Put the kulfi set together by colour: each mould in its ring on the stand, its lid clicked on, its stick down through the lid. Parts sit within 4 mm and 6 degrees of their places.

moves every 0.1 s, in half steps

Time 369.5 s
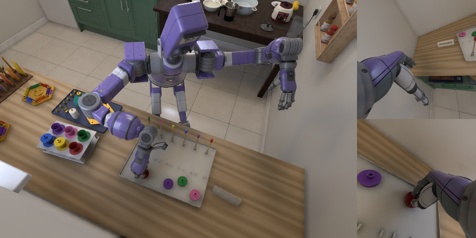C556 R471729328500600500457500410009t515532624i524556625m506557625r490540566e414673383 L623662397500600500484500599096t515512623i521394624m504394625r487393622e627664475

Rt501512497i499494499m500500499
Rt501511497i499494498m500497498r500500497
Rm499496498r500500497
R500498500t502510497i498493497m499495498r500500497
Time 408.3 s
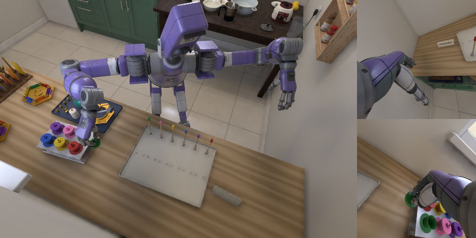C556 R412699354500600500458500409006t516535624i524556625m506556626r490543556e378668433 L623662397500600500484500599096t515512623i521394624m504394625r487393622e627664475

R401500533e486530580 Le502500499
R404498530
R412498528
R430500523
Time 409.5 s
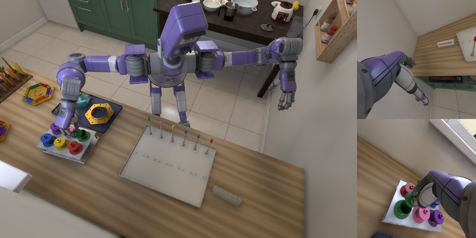C556 R390699366500600499457500410006t516535624i524556625m506556626r490543556e376675455 L623662397500600500484500599096t515512623i521394624m504394625r487393622e627664475

R520512530e504514522
R511516518
R504518507
R501520502
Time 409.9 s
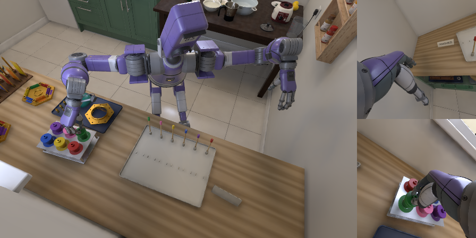C556 R393703370500600500457500410006t516535624i524556625m506556626r490543556e377677459 L623662397500600500484500599096t515512623i521394624m504394625r487393622e627664475

R500522500
R500520500
R500516500
R500514500
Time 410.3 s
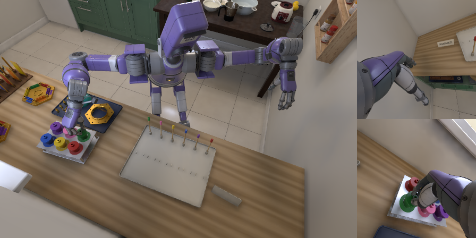C556 R393705369500600499457499410006t516534624i524555625m506555624r490543556e377677460 L623662397500600500484500599096t515512623i521394624m504394625r487393622e627664475

Rt499514495i499495498
hold
hold
R499502502
R499492502
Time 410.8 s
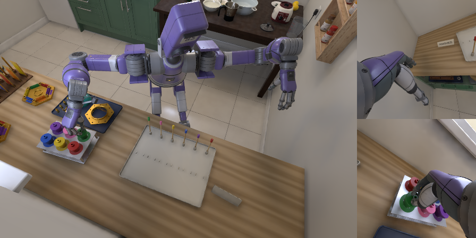C556 R393705370500600499457499410006t515534624i524555625m506556625r490543556e377677460 L623662397500600500484500599096t515512623i521394624m504394625r487393622e627664475

R498490501
R496492499
hold
R500504500
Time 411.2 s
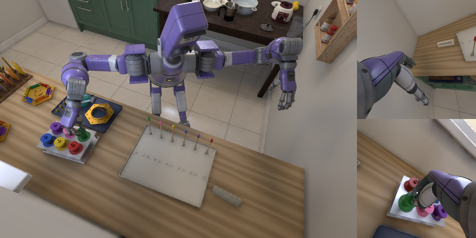C556 R392704370500600500457500410006t515534624i525555625m506556625r490543556e377677460 L623662397500600500484500599096t515512623i521394624m504394625r487393622e627664475

R500508500
R500510500
R500512500
R500512500
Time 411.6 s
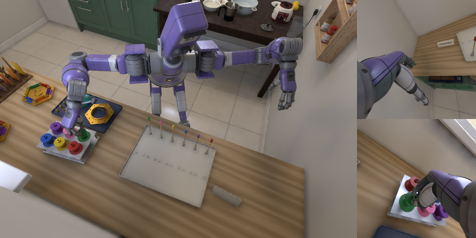C556 R392706370500600500457500410006t515534624i525555625m506556625r490543556e377677461 L623662397500600500484500599096t515512623i521394624m504394625r487393622e627664475

R500508500
hold
hold
R500506500t501514496
R500510500
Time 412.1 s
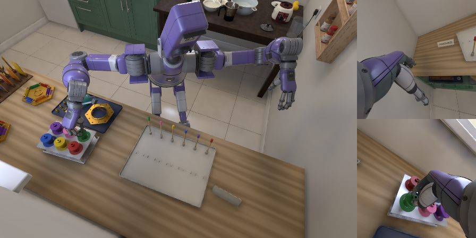C556 R392707369500600499457500410006t515535624i525555625m506556625r490543556e377677461 L623662397500600500484500599096t515512623i521394624m504394625r487393622e627664475

R500514500e501506502
R498516501e502510499
R498520501e501506504
R498524501
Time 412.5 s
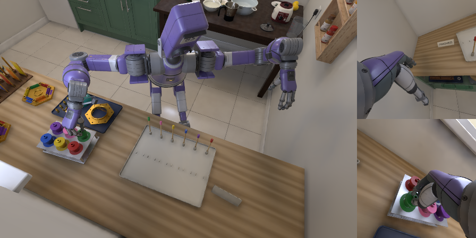C556 R392707369500600499457499410006t515535624i525555625m506556625r490543556e377678461 L623662398500600500484500599096t515512623i521394624m504394625r487393622e627664475

R498528501t501514496i498494498
R498530501
hold
R496530499
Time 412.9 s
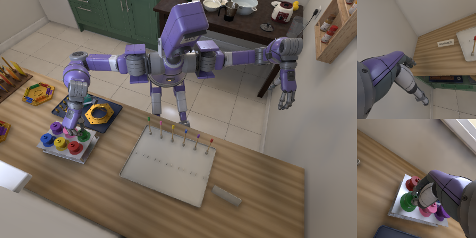C556 R392707369500600499457499410006t515535624i524555625m506556625r490543556e377677461 L623662398500600500484500599096t515512623i521394624m504394625r487393622e627664475

hold
hold
R498522501t501507498i499497499m500497499
R498514501t499500500i500499500m500499500
R498506501t500499500i500501500m500501500
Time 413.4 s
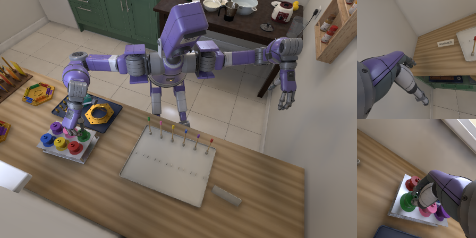C556 R392707369500600499457500410006t515534624i524556625m506556625r490543556e377677461 L623662397500600500484500599096t515512623i521394624m504394625r487393622e627664475

R498500501t500498500i500502500m500502500
R498498501t500498500i500503500m500503500
R500494500t500498500i500503500m500503500
R500476500t500492500i500511500m500511500r500499504
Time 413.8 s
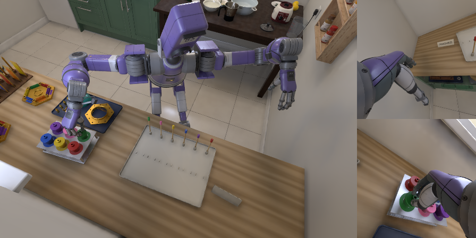C556 R392706370500600500457500410013t515531624i524559625m506559625r490543556e377677461 L623662397500600500484500599096t515512623i521394624m504394625r487393622e627664475

R500456500t500488500i500515500m500515500r500498506
R500450500t500490500r500497507
R500456500r500499505e499500480
R499476498m500502500r500499504
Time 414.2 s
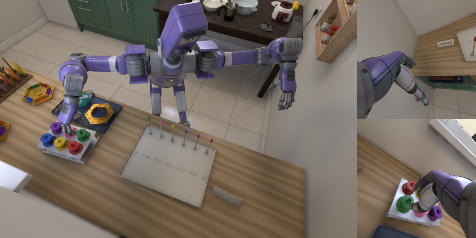C556 R392696370500600500457500410038t515520624i524573625m506574625r490540564e376676458 L623662397500600500484500599096t515512623i521394624m504394625r487393622e627664475

R499492498
Ri499500500r500500502
hold
R500498500 L500498500
R500488500e498452517 L501488502e499488502
